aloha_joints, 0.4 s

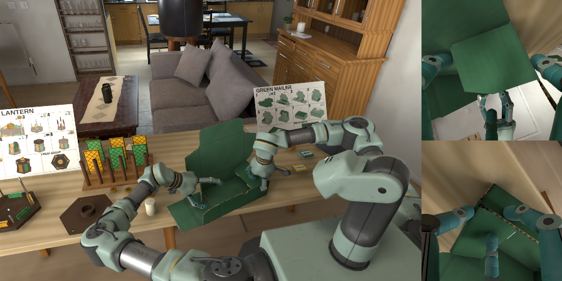R joints 102 18 -103 101 -128 101 123, 528 -65 881, 27 -13 -96, -30 93 -21, 43, tips 0 -35 147, 25 12 146, -22 13 145. L joints 65 51 -69 93 -80 63 20, 545 142 859, 14 -80 -58, 98 19 -3, 111, tips 0 63 147, 55 -32 146, -55 -32 147. Torso joints 266. Base. Camera -199 310 1605, 81 -19 -56, -22 -98 1
[1.142, 0.889, -1.207, 1.618, -1.400, 1.093, 0.347, 0.78, 0.000, 0.063, 0.147, 0.055, -0.032, 0.146, -0.055, -0.032, 0.147, 1.782, 0.311, -1.804, 1.764, -2.238, 1.760, 2.149, 0.30, 0.000, -0.035, 0.147, 0.025, 0.012, 0.146, -0.022, 0.013, 0.145, 0.266, 0.000, 0.000, 0.000]

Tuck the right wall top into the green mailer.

[1.114, 0.886, -1.204, 1.615, -1.394, 1.070, 0.317, 0.88, 0.000, 0.059, 0.147, 0.084, -0.032, 0.140, -0.055, -0.032, 0.147, 1.791, 0.264, -1.825, 1.735, -2.239, 1.787, 2.149, 0.25, 0.000, -0.030, 0.146, 0.026, 0.015, 0.147, -0.026, 0.016, 0.146, 0.265, 0.000, 0.000, 0.000]
